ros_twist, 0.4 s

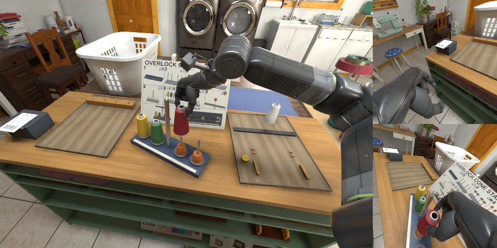R 505 -182 1035, -5 26 -97, 99 17 0, 22, tips 15 21 124, 15 71 126, 7 45 63, -10 42 56, -22 42 51. L 468 391 933, 24 -40 -88, -87 -50 0, 26, tips 15 -19 124, 15 -75 126, 7 -43 74, -10 -41 66, -21 -39 60. Base. Head -22 36. Camera 117 -31 1338, 69 -30 -66, -37 -93 3

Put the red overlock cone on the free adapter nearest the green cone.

right_twist: {linear: {x: 0.002, y: 0.002, z: -0.142}, angular: {x: 0.00, y: 0.00, z: 0.00}}
right_gripper: {position: 0.007}
right_thumb: {thumb_x: 0.000, thumb_y: 0.000, thumb_z: 0.000}
right_index: {index_x: 0.000, index_y: 0.000, index_z: 0.000}
right_middle: {middle_x: 0.000, middle_y: 0.000, middle_z: 0.000}
right_ring: {ring_x: 0.000, ring_y: 0.000, ring_z: 0.000}
right_little: {little_x: 0.000, little_y: 0.000, little_z: 0.000}
left_twist: {linear: {x: 0.000, y: 0.000, z: 0.000}, angular: {x: 0.00, y: 0.00, z: 0.00}}
left_gripper: {position: 0.026}
left_thumb: {thumb_x: 0.000, thumb_y: 0.000, thumb_z: 0.000}
left_index: {index_x: 0.000, index_y: 0.000, index_z: 0.000}
left_middle: {middle_x: 0.000, middle_y: 0.000, middle_z: 0.000}
left_ring: {ring_x: 0.000, ring_y: 0.000, ring_z: 0.000}
left_little: {little_x: 0.000, little_y: 0.000, little_z: 0.000}
cmd_vel: {linear: {x: 0.000, y: 0.000}, angular: {z: 0.000}}
head: {pan: 0.00, tilt: 0.00}
